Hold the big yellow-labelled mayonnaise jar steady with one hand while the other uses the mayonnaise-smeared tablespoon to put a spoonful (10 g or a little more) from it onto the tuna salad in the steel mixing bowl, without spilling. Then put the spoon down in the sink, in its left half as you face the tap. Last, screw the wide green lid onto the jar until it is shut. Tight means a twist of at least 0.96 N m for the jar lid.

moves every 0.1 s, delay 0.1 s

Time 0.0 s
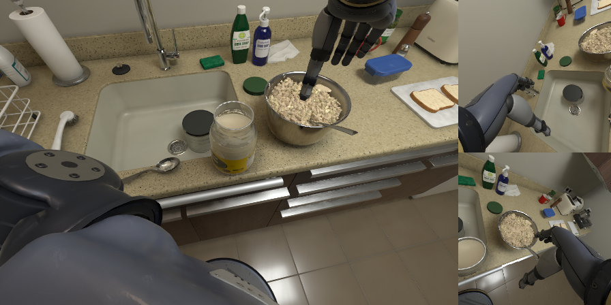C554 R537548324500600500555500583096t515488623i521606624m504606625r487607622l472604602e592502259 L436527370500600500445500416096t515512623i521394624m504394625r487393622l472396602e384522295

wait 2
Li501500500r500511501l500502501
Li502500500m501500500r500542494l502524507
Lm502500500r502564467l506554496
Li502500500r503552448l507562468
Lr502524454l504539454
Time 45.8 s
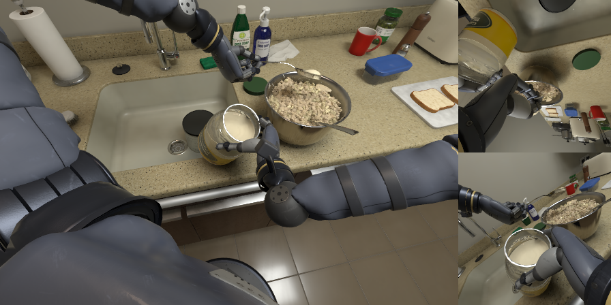C554 R506593331431539561564492577096t522485622i521601625m505603625r487601623l473592608e590539277 L518573374586519547499408540000t516461624i523449625m506449625r490457556l478458551e418503324

hold
hold
hold
hold
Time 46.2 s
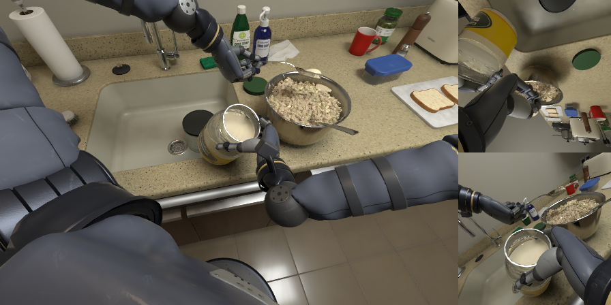C554 R506593331431539561564492577096t522485622i521601625m505603625r487601623l473592608e590539277 L518573374586519547499408540000t515461624i522449625m506449625r490457556l478458551e418503324

hold
hold
hold
Lt500463479m498517490
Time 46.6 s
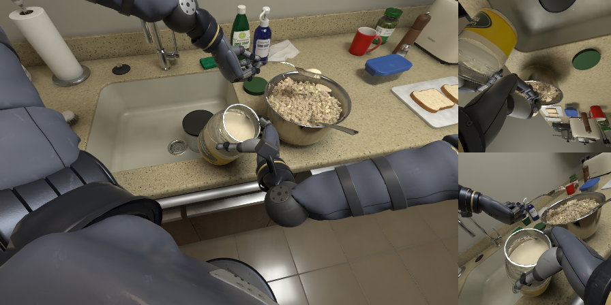C554 R506593331431539561564492577096t522485622i521601625m505603625r487601623l473592608e590539277 L518573374586519547499408540000t515461624i522449625m506449625r490457556l478458551e418503324

hold
hold
L501500498496498501500
L502499497492495502500
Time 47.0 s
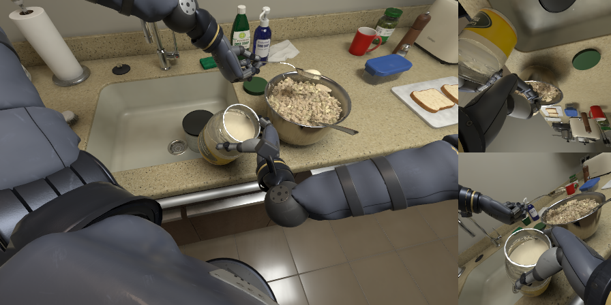C554 R506593331431539561564492577096t522485622i521601625m505603625r487601623l473592608e590539277 L518573374586519547499408540000t515461624i521449625m507449625r490457556l478458551e418503324

R503500499 L503498495488493502500
R503499499 L503499494485492503500
R502497500 L503499494483492504500
R502495500 L503498494483492504500
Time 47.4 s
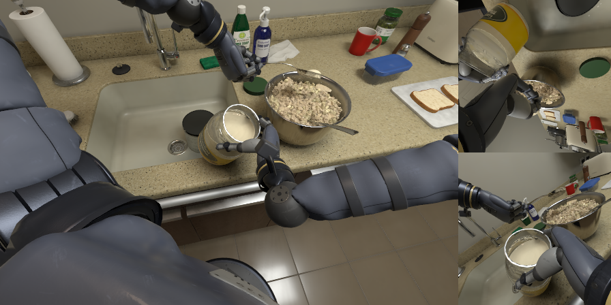C554 R506593331432539561564492577096t521485622i521600625m505603625r487601623l473592608e590538277 L518574372581531550498416555000t515461624i521449625m507449625r490457556l478458551e422500323

R503494500 L504498494484491503500
R503493499 L504499493484491503500e507500504
R503492498 L503498493483491504500e503506508
R502490499 L502498494483491504500i498515493e503507508
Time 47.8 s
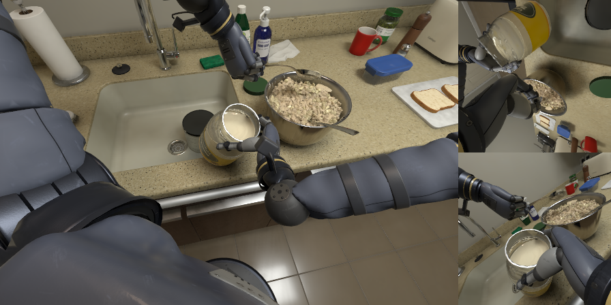C554 R506592331432540561564493577096t518485622i520600625m504604625r487602623l473592608e590537277 L519574370572547550494432573000t514461624i521449625m507449625r490457556l478458551e427497323

R502490499 L503498494484492503500e504507508
R502491498 L504498493484492503500e505506508
R502491498 L503498494484492503500e506506508
R502490499t502546503i500476501 L503498495483492503500e505509509
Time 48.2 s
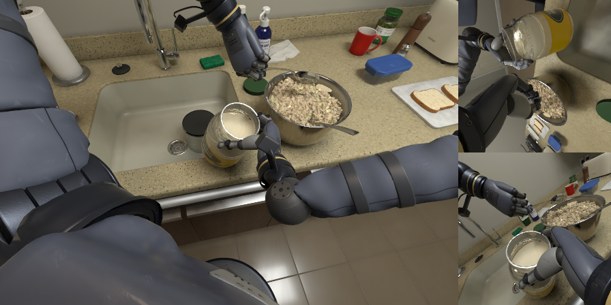C554 R506591331432541561564493576096t514488623i520599626m503603625r487603623l473592608e591536276 L520574367563563545487452587000t514461624i522449625m507448625r490457556l478458551e429500327

R502492498e500490498 L503497497483492503500e506510510
R502491499e498486498 L503497498483493503500
R502493499t503544502i500478500m501483499l500499501e495485499 L502497498483493502500
R502493499e496486499 L503497498483493502500m497518488e504513511
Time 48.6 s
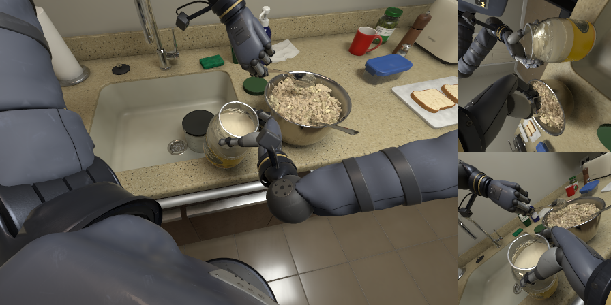C554 R507588331432540561564493576092t512491624i520596626m503600625r487602623l473592608e590532276 L521574366555577534478474594000t514460624i522449625m507448625r490457556l478458551e432503330

Re498491499 L503497498483493502500
L502498498482493502500
Rt506544502i501478501m501483500 L502497498483493502500
L502497498483493503500
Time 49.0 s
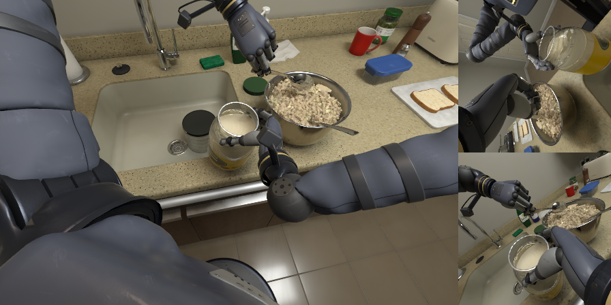C554 R507588331432541561564492576090t510492624i519594626m504599625r487602623l473592608e588529276 L521573365549585518468499595000t514460624i522449625m507448625r490457556l478458551e435507334

L502497498483493503500
L502497498483493502500
L502498498483493502500
L502498498483494502500
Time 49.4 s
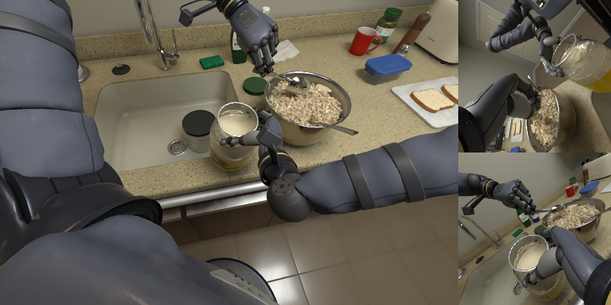C554 R507587331432541561564492576090t509492624i519594626m504599625r487602623l473593608e588529276 L522573364544590500458521588000t514460624i522448625m507448625r490457556l478458551e438510337

L502498498486495502500
L501498498490496501500
hold
L500499498499499500500t501465480m498519488
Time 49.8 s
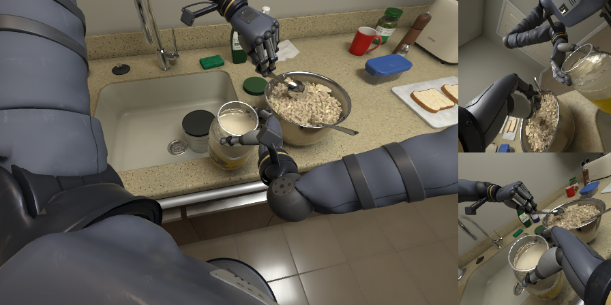C554 R507587331432540561564492576090t510492624i519594626m504599625r487602623l473592608e588529276 L523572363542589484451538578000t514460623i522448625m507448625r490457556l478458551e441513340

hold
hold
L500499499
hold
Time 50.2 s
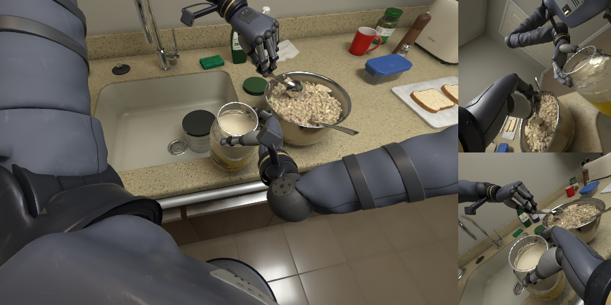C554 R507587331432540561564492576089t509492624i519594626m504599625r487602623l473592608e588529276 L523572363542589483450538578000t515460623i522448625m506448625r490457556l478458551e441514340

hold
hold
hold
hold
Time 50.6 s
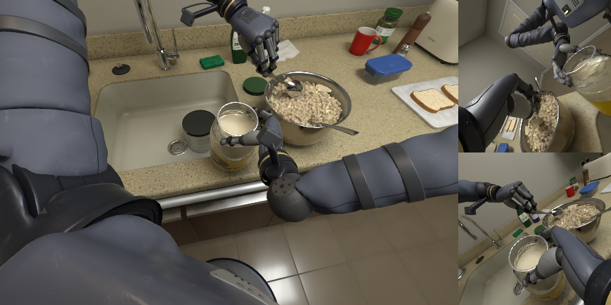C554 R507587331432541561564492576089t509492624i519594626m504599625r487602623l473593608e588529276 L523572363542589483450538578000t515460623i522448625m506448625r490457556l478458551e441514340

L499498497
L499498496
L500498496
hold
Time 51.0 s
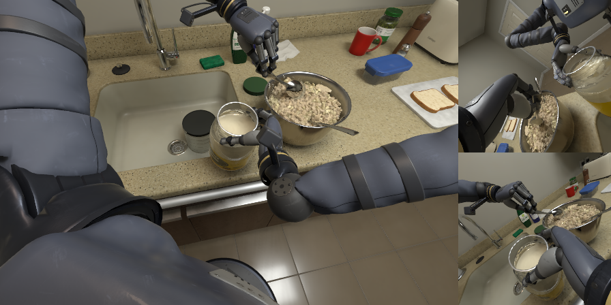C554 R507587331432540561564492576089t509493624i519594626m504599625r487602623l473592608e588529276 L522572363542589483450538578000t515460623i522448625m506448625r490457556l478458551e441513340

hold
hold
hold
hold
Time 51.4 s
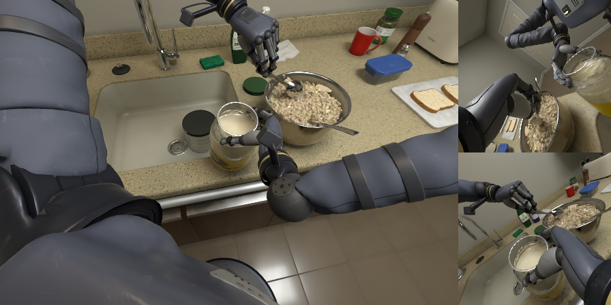C554 R507587331432540561564492576089t509493624i519594626m504599625r487602623l473592608e588529276 L522572362542589483450538578000t515460623i522448625m506448625r490457556l478458551e440513340

hold
hold
Lt500466481
hold
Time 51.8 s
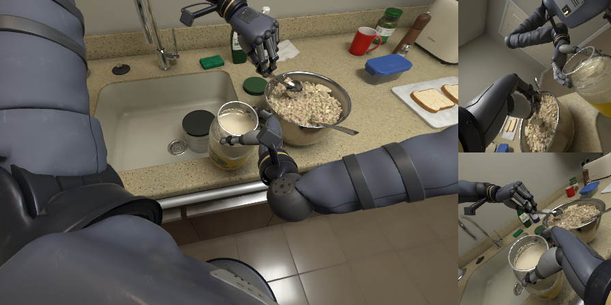C554 R507587331432540561564492576089t510493624i519594626m504599625r487602623l473592608e588529276 L522572362542589483450538578000t515460623i522448625m506448625r490457556l478458551e440513340

R501497497
hold
hold
hold
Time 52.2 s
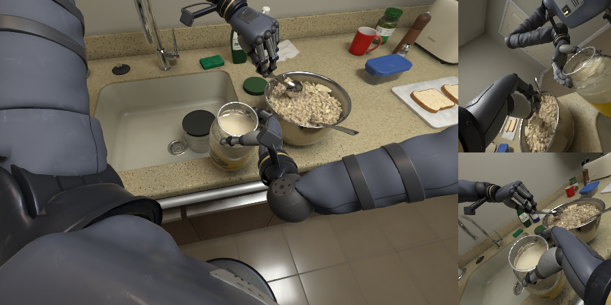C554 R507587331432540561564492576089t509493624i519594626m504599625r487602623l473592608e588529276 L522572362542589483450538578000t514460623i522448625m506448625r490457556l478458551e440513340

hold
hold
hold
hold
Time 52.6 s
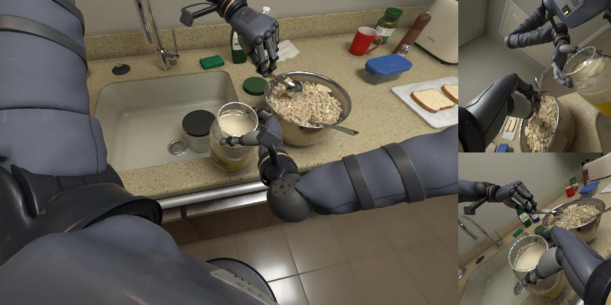C554 R507587331432540561564492576089t509493624i519594626m504599625r487602623l473592608e588529276 L522572362542589483450538578000t514460623i522448625m506448625r490457556l478458551e441513340

hold
hold
hold
hold
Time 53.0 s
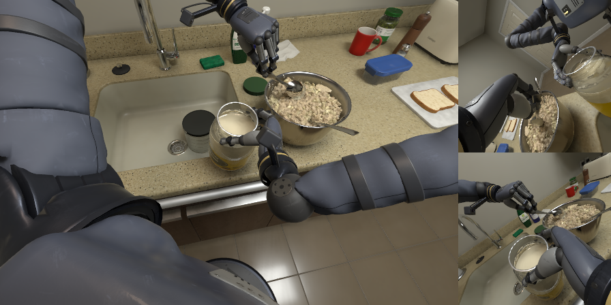C554 R507587331432540561564492576089t509493624i519594626m504599625r487602623l473592608e588529276 L522572362542589483450538578000t514460623i522448625m506448625r490457556l478458551e441513339

hold
hold
hold
hold
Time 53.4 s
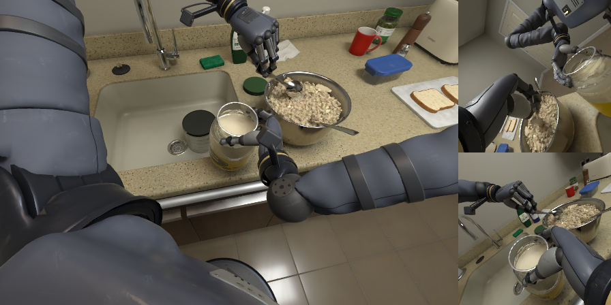C554 R507587331432540561564492576089t509493624i519594626m504599625r487602623l473592608e588529276 L522572362542589483450538578000t514460623i522448625m506448625r490457556l478458551e441513340

hold
hold
hold
hold
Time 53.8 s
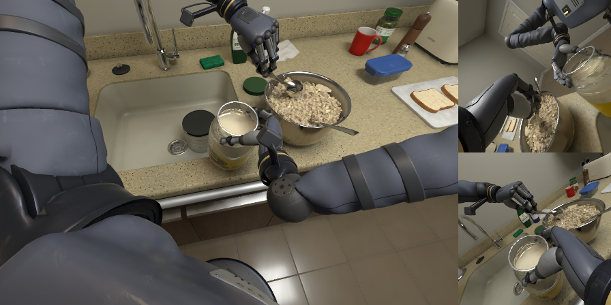C554 R507587331432540561564492576089t510493624i519594626m504599625r487602623l473592608e588529276 L522572362542589483450538578000t514460623i522448625m506448625r490457556l478458551e441513340

hold
hold
hold
hold
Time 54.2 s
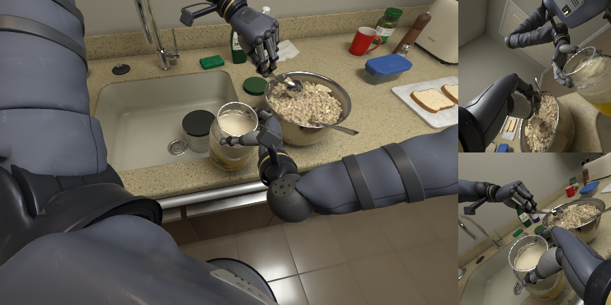C554 R507587331432540561564492576089t510493624i519594626m504599625r487602623l473592608e588529276 L522572362542589483450538578000t514460623i522448625m506448625r490457556l478458551e440513340

Lt499466481
hold
hold
hold
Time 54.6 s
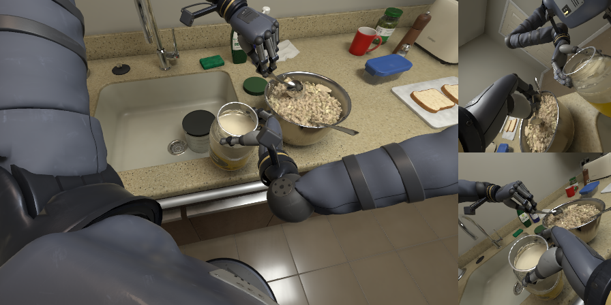C554 R507587331432540561564492576089t510493624i519594626m504599625r487602623l473592608e588529276 L522572362542589483450538578000t514460623i522448625m506448625r490457556l478458551e441513340

hold
hold
hold
R501497498499500499500
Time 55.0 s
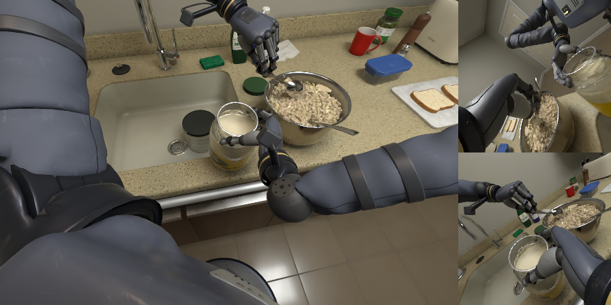C554 R507587331432540561564492576089t510493624i519594626m504599625r487602623l473592608e588529276 L522572362542589483450538578000t514460623i522448625m505448625r490457556l478458551e441513340

R501496497498500498500
R501496497496500497500
R502495497495500496500
R502495497495500496500
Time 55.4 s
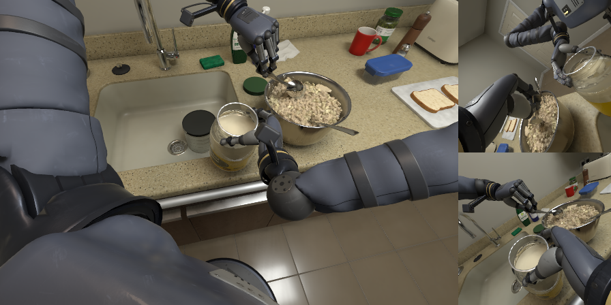C554 R507587331433545560564493577089t509493624i519594626m504599625r487602623l473592608e588527275 L522572362542589483450538578000t514460623i522448625m505448625r490457556l478458551e440513339

R502494496495500496500
R501493497495500496500e494479494
R501494497495500496500e490474493
R501495497494500495500e488472492
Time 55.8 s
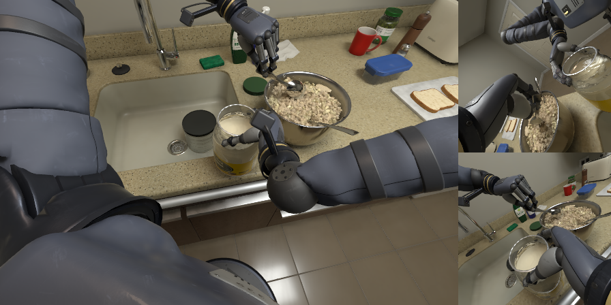C554 R507587330436554556564496577089t508493624i519594626m504599625r487602623l473593608e586520274 L522572362542589483450538578000t514460623i522448625m505448625r490457556l478458551e440513339

R501495497495500495500e488474492
R502493497497500497500e491481493
R502495497498500499500e496492496 Lt499467482m499520487
R502498497e499499499
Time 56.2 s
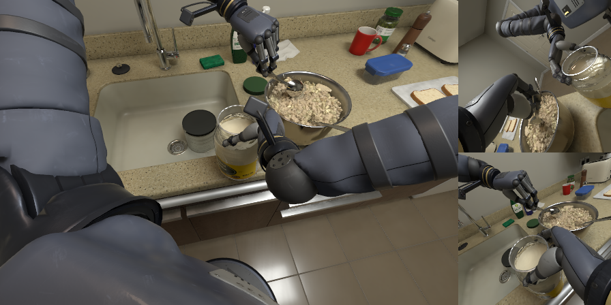C554 R508586330440561551563497577089t508493624i519594626m504599625r487602623l473593608e581510271 L522572362542589483450538578000t514460623i522448625m505448625r490457556l478458551e441513339

R502501498
R502501498
R501500498
R500500498
